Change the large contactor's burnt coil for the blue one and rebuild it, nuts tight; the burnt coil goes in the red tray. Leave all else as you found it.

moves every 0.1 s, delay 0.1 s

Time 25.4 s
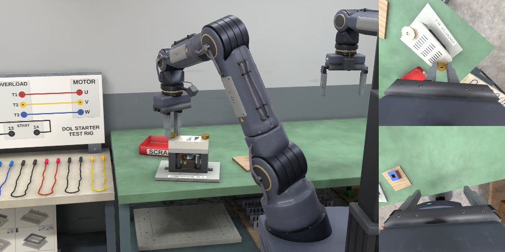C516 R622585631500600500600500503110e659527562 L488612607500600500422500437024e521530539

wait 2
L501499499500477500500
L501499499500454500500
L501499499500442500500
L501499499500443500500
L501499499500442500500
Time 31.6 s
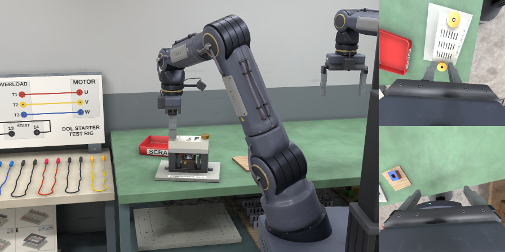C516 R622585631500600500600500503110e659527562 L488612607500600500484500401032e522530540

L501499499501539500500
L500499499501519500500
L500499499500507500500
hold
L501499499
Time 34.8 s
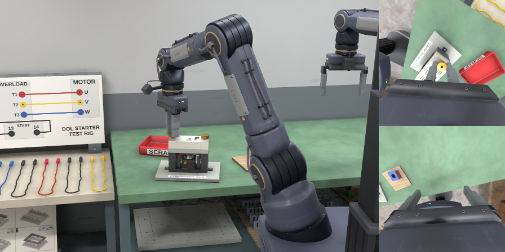C516 R622585631500600500600500502110e659527562 L488612607500600500433500575023e523530541

L501498499500446500500
L501498499500445500500
L501498499500446500500
L501498499500450501500
L501498499500468501500
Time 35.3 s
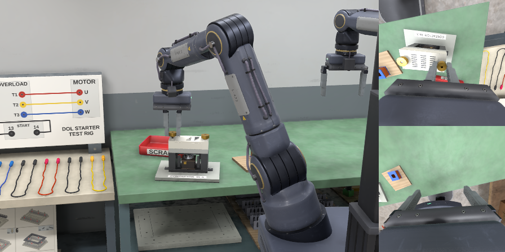C516 R622585631500600500600500503110e659527562 L488611607500600500400500497023e524529541

L501498499500488500500
hold
hold
L501492499
L500484499500503500500
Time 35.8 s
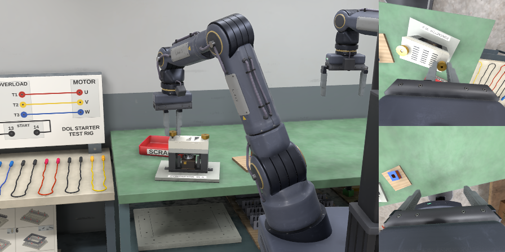C516 R622585631500600500600500502110e659527562 L488611607500600500403500478023e524529541

L498477500501519500500
L496474501500537500500
L492481503500548501500
L487492504500551500500
L482505505500552500500
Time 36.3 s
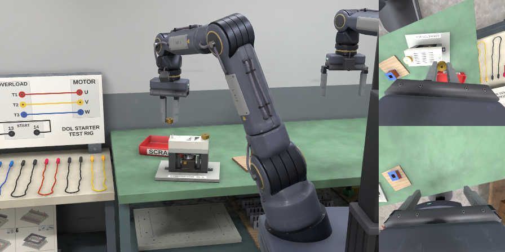C516 R622585631500600500600500503110e659527562 L484601608500600500409500541023e524529542

L479514507500551500500
L476524508500552500500
L475530508500552500500
L475535508501552501500
L474538508501554501500e479517519
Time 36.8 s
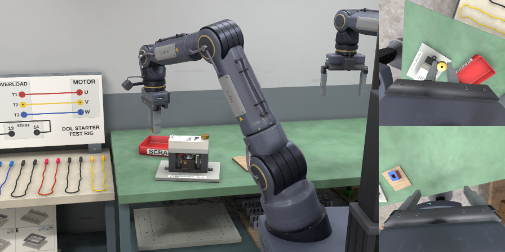C516 R622585631500600500600500502110e659527562 L473612612501600499469501595023e519533550

L475539508500554501500e476520518
L478537507500552500500
L482534506500553500500
L485528504501552500500
L491519503501548501500
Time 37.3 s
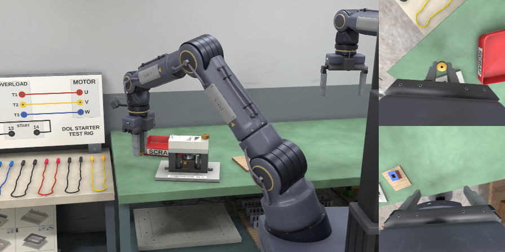C516 R622585631500600500600500503110e659527561 L460633616500600500567500575023e506545560

L495512501500542501500
L499505500500525501500
L500501499500510500500
hold
hold
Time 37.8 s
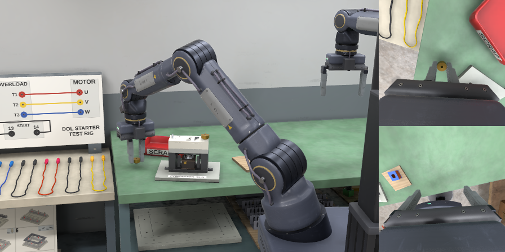C516 R622585631500600500600500503110e659527561 L458637617500600500591500542023e504547560

L501504499
L501509499
L501510499
L501507500500500500515
L501504499
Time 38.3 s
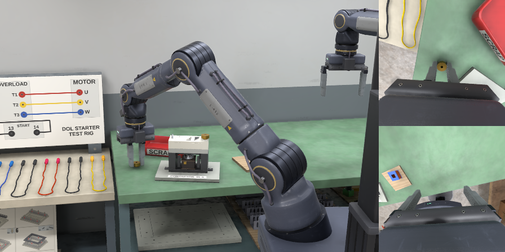C516 R622585631500600500600500503110e659527561 L458641617500600500591500542023e503548561

hold
hold
hold
hold
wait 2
L501491499
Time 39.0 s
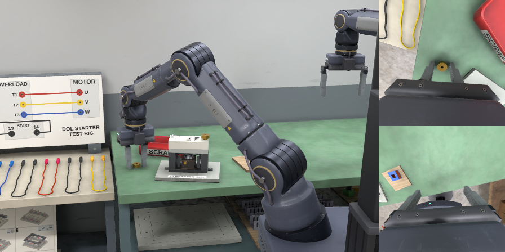C516 R622585631500600500600500503110e659527561 L458641617500600500591500542038e503548562

L501482499501502500500
L503466499501513500500
L506454498500526500500
L514448497500538501500
L521448495500546501500
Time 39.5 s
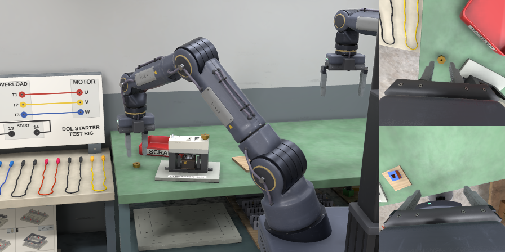C516 R622585631500600500600500503110e659527561 L459629617500600500597500524038e505544558

L531452492500550500500
L539458490499553500500
L547467489499556500500
L551474488500556500500
L553483487500556500500
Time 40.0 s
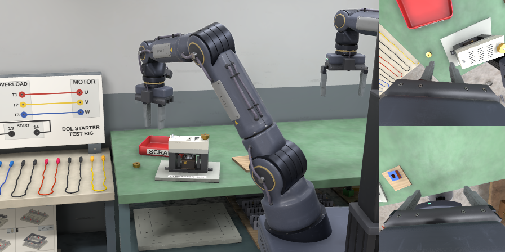C516 R622585631500600500600500503110e659527562 L476606613500600500579500438038e515534545

L552489487500556500500
L550496488499555500500
L548501489500556500500
L540505491500555499500
L533508492500555499500
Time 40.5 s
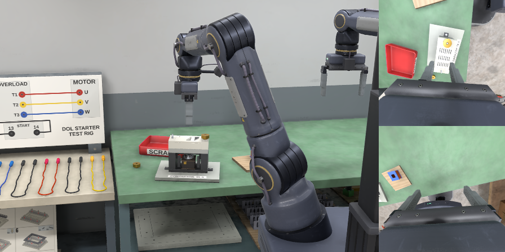C516 R622585631500600500600500503110e659528562 L505602607499600501479500402038e526528531

L521510495500549500500
L513510496500542500500
L505506498500525500500
L501502499500509500500
hold
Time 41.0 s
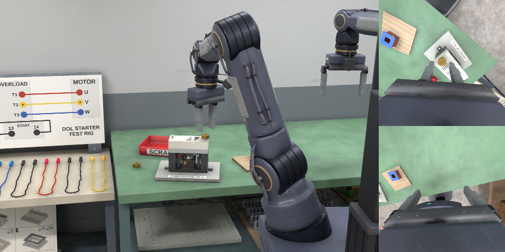C516 R622585631500600500600500503110e659528562 L513606605500600500422500438038e527528530

L501499499500500500500
L501500499500501500500
L501506499500508500500
L500512499500515500500
L500514499500517500500
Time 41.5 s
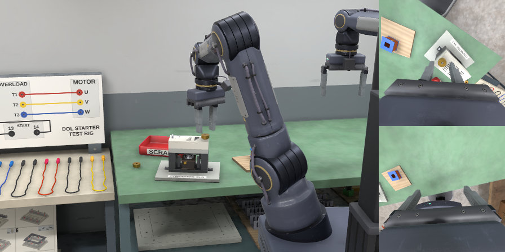C516 R622585631500600500600500503110e659528562 L513609605500600500415500448038e526528531

L500512499500515500500
L501507499500509500500
hold
hold
L500499499500500500462
hold
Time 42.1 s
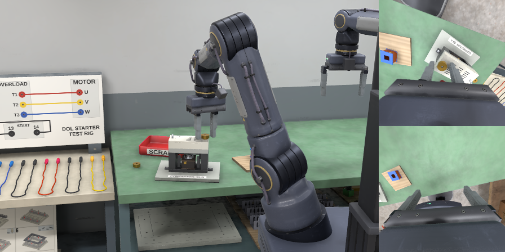C516 R622585631500600500600500502110e659527562 L513613605500600500408500461038e525528532

hold
hold
hold
hold
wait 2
L501500499501492500500
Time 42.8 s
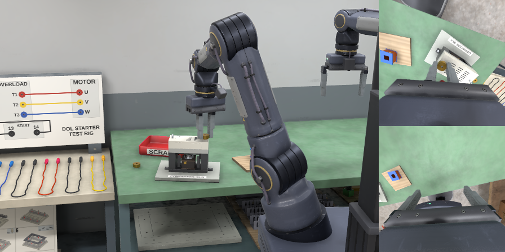C516 R622585631500600500600500503110e659528562 L513613605500600500408500461022e525528532

L501500499501483500500
L501501499500474500500
L501501499500468500500
L501501499500458500500
L501501499500448500500
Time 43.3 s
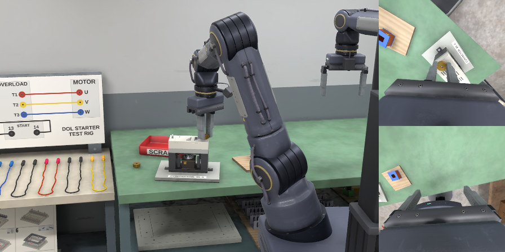C516 R622585631500600500600500503110e659527562 L513612605500600500431500427022e525528532

L501501499500444500500
L501501499500443500500
L501501499500443500500
L501500499500442500500
L501500499500443500500
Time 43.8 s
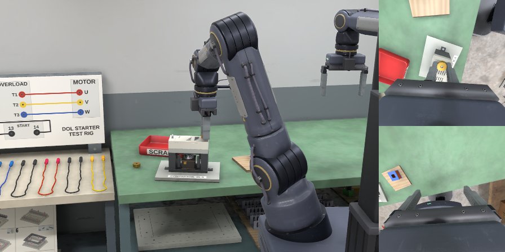C516 R622585631500600500600500503110e659528562 L513612605500600500525500403022e525528532

L501500499500443500500
L501499499500444500500
L501499499500444500500
L501499499500442500500
L501499500500443500500
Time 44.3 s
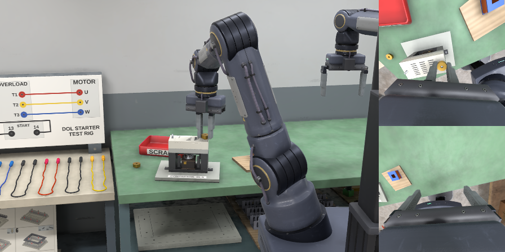C516 R622585631500600500600500502110e659528562 L513612605500600500598500482022e526528532

L501499500500443500500
L501499500500443500500
L501499500500443500500
L501499499500444500500
L501499499500443500500
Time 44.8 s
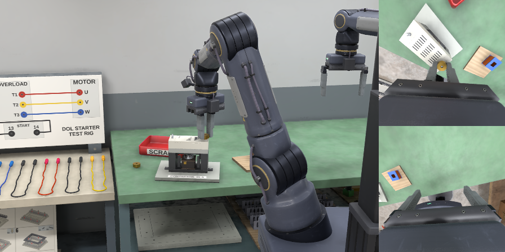C516 R622585631500600500600500503110e659528562 L513612605500600500574500568022e525528532

L501499499500442500500
L501499499500443500500
L501499499500442500500
L501499499500443500500
L501499499500442500500
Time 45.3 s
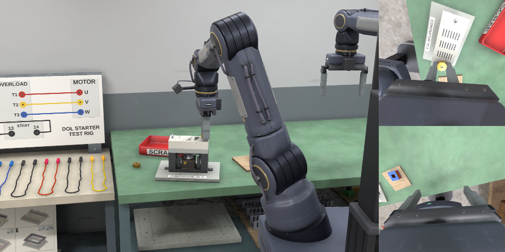C516 R622585631500600500600500502110e659528562 L513612605500600500469500595022e526528532

L501499499500443500500
L501499499500443500500
L501499499500443500500
L501499499500445500510
L501499499500462500509
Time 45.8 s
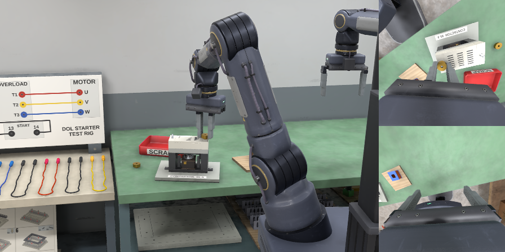C516 R622585631500600500600500503110e659527562 L513612605500600500403500523022e526528532

L501499499500484500500
L501499499500515500500
L501499499500541500500
L500499499500554500500
L500499499500558500500
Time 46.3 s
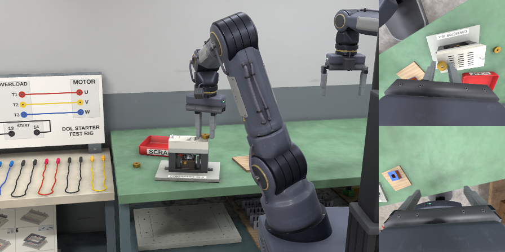C516 R622585631500600500600500502110e659527562 L513612605500600500416500554031e526528532

L501499499500557500500
L501500499500557500500
L501500499500557500500
L501499499501557500500
L501499499501557500500
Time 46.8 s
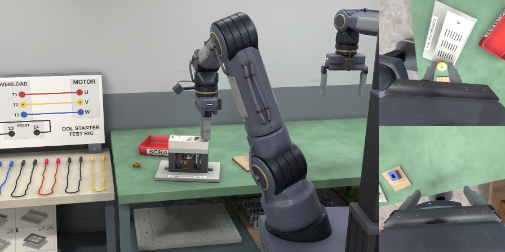C516 R622585631500600500600500502110e659528562 L513612605500600500493500600031e526528532

L500499499500557500500
L500499499500556501500
L500499499500556501500
L501499499500557500500
L501499499500557500500
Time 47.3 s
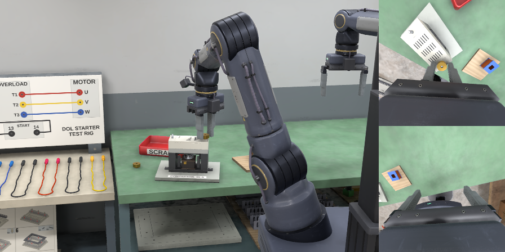C516 R622585631500600500600500503110e659528562 L513612605500600500582500558031e526528532

L501499499500557500500
L501499499500556500500
L500500499500558500500
L500500499500557501500
L501499499500557501500
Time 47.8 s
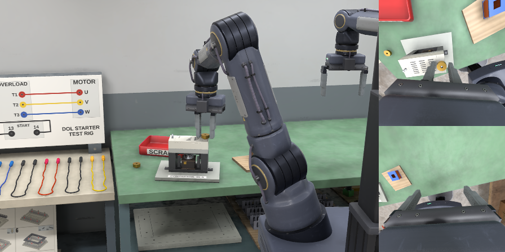C516 R622585631500600500600500503110e659528562 L513612605500600500591500459031e526528532

L501499499500556500500
L500499499500557500500
L500499499500556500500
L501499499500557500500
L501499499500557500500
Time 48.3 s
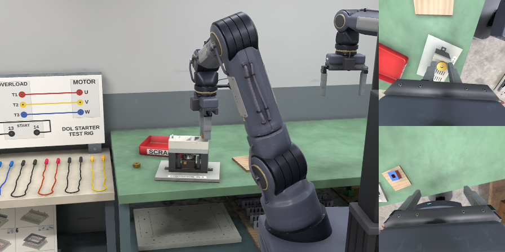C516 R622585631500600500600500503110e659528562 L513612605500600500503500400031e526528532

L501500499501557500500
L500499499501557500500
L500499499500558500500
L501499499500555501469
L501500500500539500500
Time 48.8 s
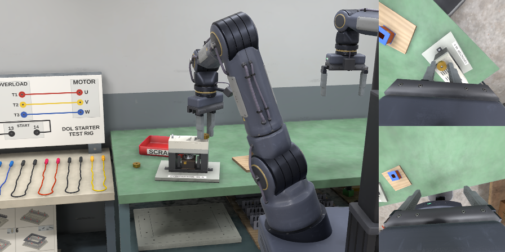C516 R622585631500600500600500503110e659527562 L513612605500600500416500446031e526528532

L501499499500519500500
L500499499500507500500
hold
hold
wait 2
L501499499501477500500
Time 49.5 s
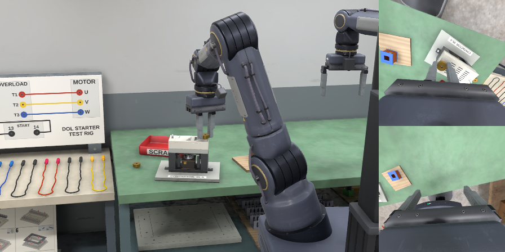C516 R622585631500600500600500503110e659528562 L513612605500600500408500461023e526528532

L501499499501454500500
L501499499500445500500
L501499499501443500500
L501499499501443500500
L501499499500443500500
